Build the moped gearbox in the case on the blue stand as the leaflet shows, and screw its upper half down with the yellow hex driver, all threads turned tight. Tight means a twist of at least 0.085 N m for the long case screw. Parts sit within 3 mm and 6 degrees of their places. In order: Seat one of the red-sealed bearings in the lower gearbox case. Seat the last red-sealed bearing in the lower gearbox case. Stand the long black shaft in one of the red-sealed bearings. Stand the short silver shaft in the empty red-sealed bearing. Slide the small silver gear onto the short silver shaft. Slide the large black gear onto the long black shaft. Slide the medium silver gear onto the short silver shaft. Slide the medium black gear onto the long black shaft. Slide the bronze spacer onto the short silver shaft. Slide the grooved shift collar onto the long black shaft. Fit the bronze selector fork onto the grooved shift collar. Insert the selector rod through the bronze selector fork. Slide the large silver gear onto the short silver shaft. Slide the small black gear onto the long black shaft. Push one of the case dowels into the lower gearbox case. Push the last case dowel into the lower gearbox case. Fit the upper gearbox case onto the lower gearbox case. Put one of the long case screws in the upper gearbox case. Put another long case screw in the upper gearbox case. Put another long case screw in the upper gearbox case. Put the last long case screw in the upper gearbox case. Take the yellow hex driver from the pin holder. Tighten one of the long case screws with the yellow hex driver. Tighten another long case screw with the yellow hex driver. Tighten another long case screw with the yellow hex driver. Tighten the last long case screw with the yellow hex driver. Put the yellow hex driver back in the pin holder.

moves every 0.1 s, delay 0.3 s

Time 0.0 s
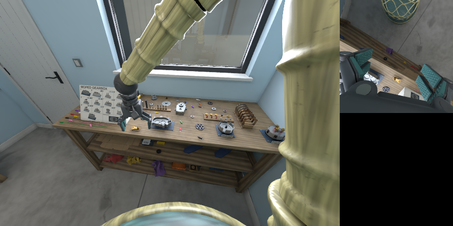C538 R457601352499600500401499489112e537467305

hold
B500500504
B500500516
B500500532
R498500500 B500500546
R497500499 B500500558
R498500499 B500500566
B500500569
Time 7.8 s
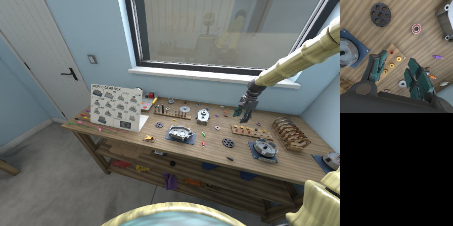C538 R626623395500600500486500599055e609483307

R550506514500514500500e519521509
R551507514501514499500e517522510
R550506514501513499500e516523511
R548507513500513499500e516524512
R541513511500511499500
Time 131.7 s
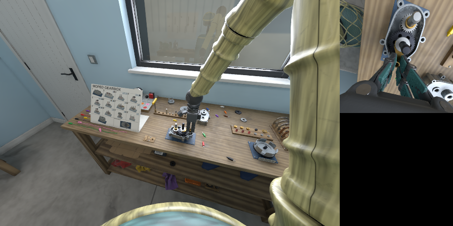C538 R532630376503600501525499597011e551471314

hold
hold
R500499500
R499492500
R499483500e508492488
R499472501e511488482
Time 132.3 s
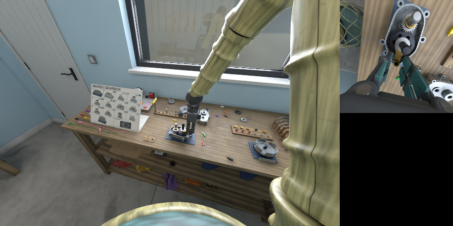C538 R532630376503600500525499597028e552471314

R498463503e511486477
R492468514
R484480527
R477495539
R474505545500501501500e488520530
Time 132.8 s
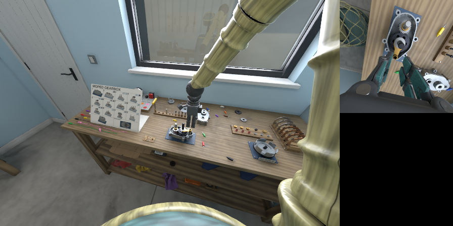C538 R529614381502600501525498597028e555466306

R474510546e489524534
R475512545e486526534
R475514545501501501500
R474515545
R474516545
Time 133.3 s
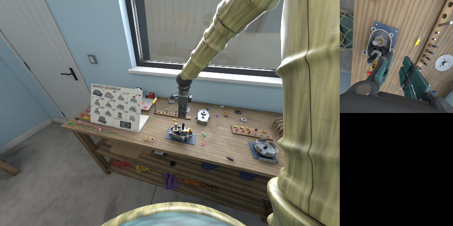C538 R517617402502600500526499597028e548476320

R475516545501500501500e486533531
R475515544501501502500e488534530
R477514542e486534527
R481513534e487529521
R486512524e491522515
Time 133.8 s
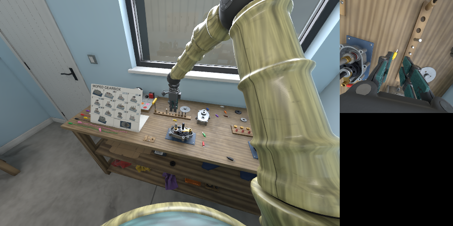C538 R504625426500600500527500596028e539494338

R492508513
hold
hold
R498506499501500500497
R495514499501500500497
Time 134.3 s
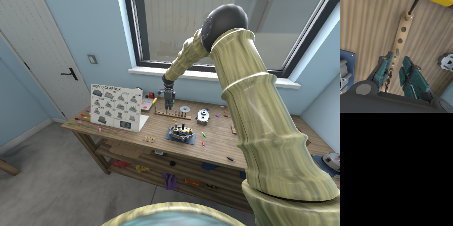C538 R498630438500600501527499596028e535504345

R496517499
R499515499
R500508500
hold
hold
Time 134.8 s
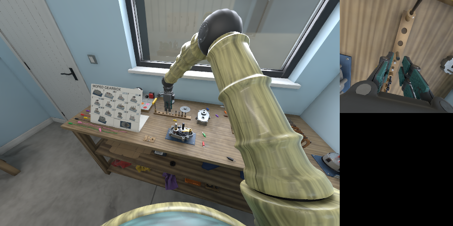C538 R496636437500600501527499596025e533507346

hold
R500500499500500500475
hold
hold
hold
hold
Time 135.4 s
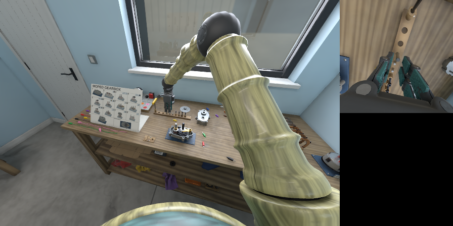C538 R496637437500600502527499596017e533507347

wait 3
R500494500
R500484500
R500470499
R501459498e509480487
R509460492
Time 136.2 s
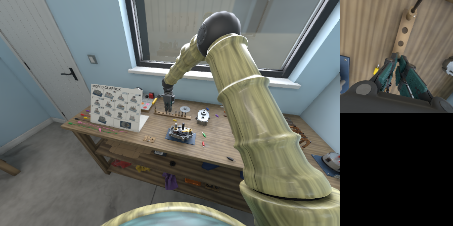C538 R496634437500600502527499596008e533506346

R521471483
R531483473
R536491465
R538494460e529472476
R536495458
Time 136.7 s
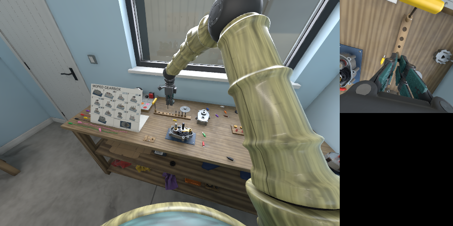C538 R503618432500600502527498596008e541492336

R533496455
R529496453
R526496451e520476471
R523496449
R520497450499499500500
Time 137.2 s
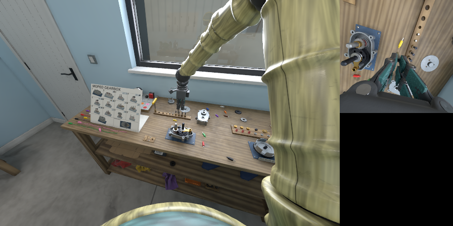C538 R521615409499600502527498596008e553476321

R515498450
R511500457e508485475
R508502468e506491484
R505504482e503496492
R501503493
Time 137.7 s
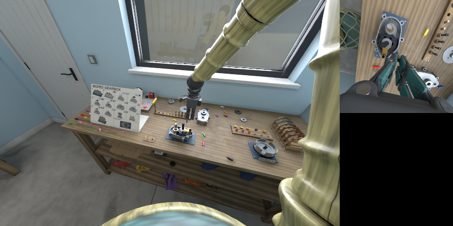C538 R533614380499600502526498596008e561465305

R499500499
hold
hold
R501501500
R502502500
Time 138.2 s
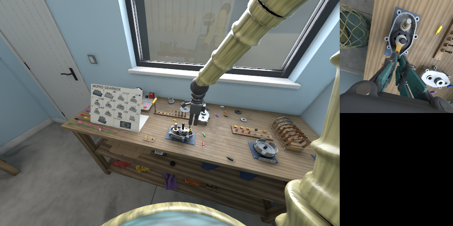C538 R534615375499600501527499596008e561464302

R503503499
R504504499
R503504499
R501505499
R500506499
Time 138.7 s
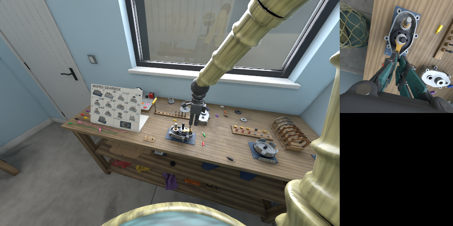C538 R535616375499600501527499596008e562465303

R499506500
R500505500
R500505500
R500505500
R500505500
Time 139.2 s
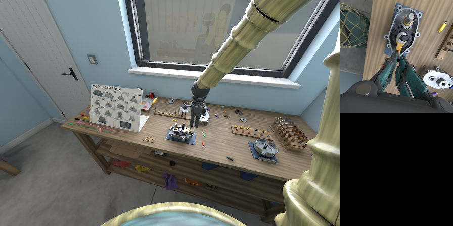C538 R535619375499600501527499596008e561466305

R499505500
R499505499
R500505499
R500505500
R500505500
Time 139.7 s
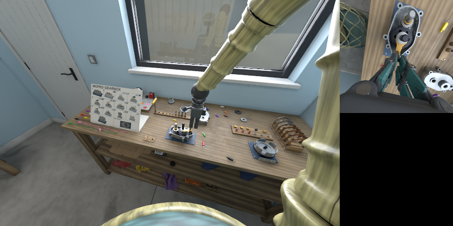C538 R535622375499600501527499596008e560467307

R500505500
R500505500
R499506500
R499506500
R500505500e503503505
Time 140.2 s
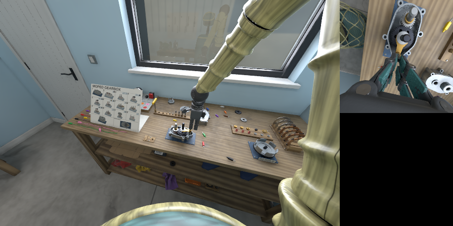C538 R535625375499600501527499596008e559468309

R500505500
hold
hold
hold
hold
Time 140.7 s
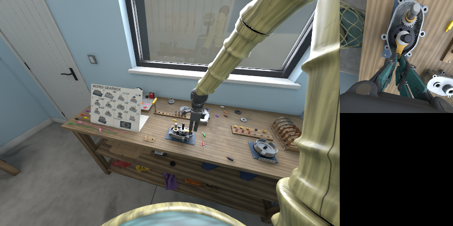C538 R535628375499600501527499596008e559470312

R500500500500500500540
R500500500500500500540
R499500499500500500540
R499500499500500500540
R500500500500500500519
